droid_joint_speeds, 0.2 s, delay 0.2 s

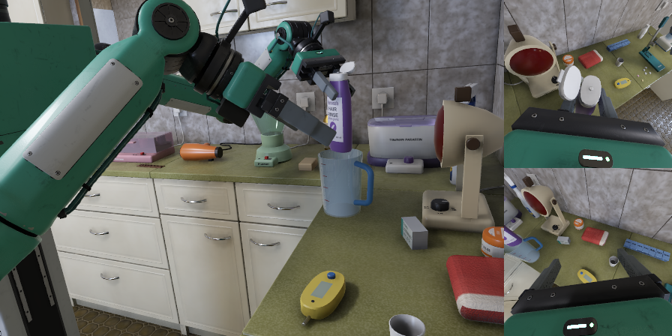R joints 57 21 -42 107 -139 80 22, 682 -26 301, 65 45 -61, 58 -82 1, 110. L joints 45 57 -24 108 -102 69 -5, 657 327 307, 62 -48 -63, -61 -79 0, 37. Torso joints 662. Camera 823 -497 395, -42 86 -28, 91 41 -10

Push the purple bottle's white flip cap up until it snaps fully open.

[-0.01, 0.01, 0.00, 0.00, 0.00, -0.01, 0.00, 0.00, -0.09, 0.11, 0.07, -0.01, 0.05, -0.05, 0.00, 1.00, 0.000]
